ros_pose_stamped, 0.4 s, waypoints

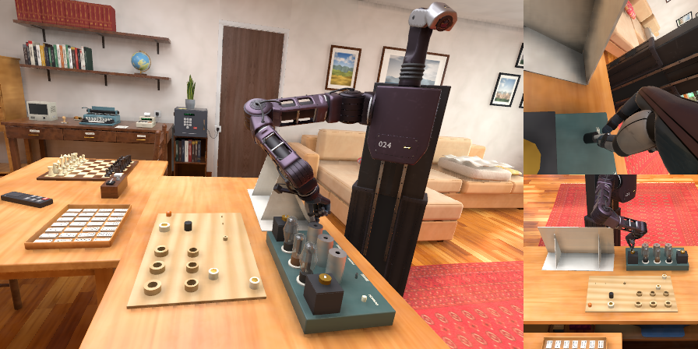R 281 -178 883, 2 25 -97, -99 11 1, 0, tips 13 32 105, 13 47 106, 5 36 60, -8 34 53, -18 34 48. Base. Camera 1074 27 1259, -85 -44 -28, -48 88 8
pose: {position: {x: 0.2812, y: -0.1783, z: 0.8829}, orientation: {x: -0.660, y: 0.741, z: 0.085, w: 0.091}}
gripper: {position: 0.0000}
thumb: {thumb_x: 0.0126, thumb_y: 0.0321, thumb_z: 0.1048}
index: {index_x: 0.0134, index_y: 0.0469, index_z: 0.1059}
middle: {middle_x: 0.0048, middle_y: 0.0362, middle_z: 0.0601}
ring: {ring_x: -0.0084, ring_y: 0.0342, ring_z: 0.0533}
little: {little_x: -0.0181, little_y: 0.0335, little_z: 0.0479}
base: {forward: 0.0000, left: 0.0000, turn_left: 0.000}

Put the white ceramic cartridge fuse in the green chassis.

pose: {position: {x: 0.2808, y: -0.1781, z: 0.8782}, orientation: {x: -0.660, y: 0.741, z: 0.085, w: 0.091}}
gripper: {position: 0.0001}
thumb: {thumb_x: 0.0125, thumb_y: 0.0364, thumb_z: 0.1034}
index: {index_x: 0.0136, index_y: 0.0430, index_z: 0.1047}
middle: {middle_x: 0.0048, middle_y: 0.0361, middle_z: 0.0599}
ring: {ring_x: -0.0085, ring_y: 0.0343, ring_z: 0.0532}
little: {little_x: -0.0179, little_y: 0.0335, little_z: 0.0482}
base: {forward: 0.0000, left: 0.0001, turn_left: 0.000}
